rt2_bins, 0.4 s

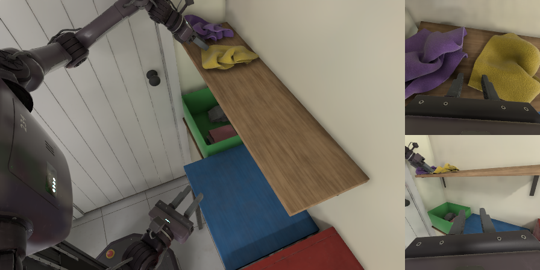R 398 -60 1133, 84 54 -9, 54 -84 0, 30. L 648 466 1218, 67 -14 -73, -8 -99 12, 38. Base. Camera 335 -364 1800, 20 58 -79, 93 -38 -5

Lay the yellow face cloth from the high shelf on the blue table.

0 128 129 128 128 128 128 185 128 128 129 128 128 128 255 128 128 128
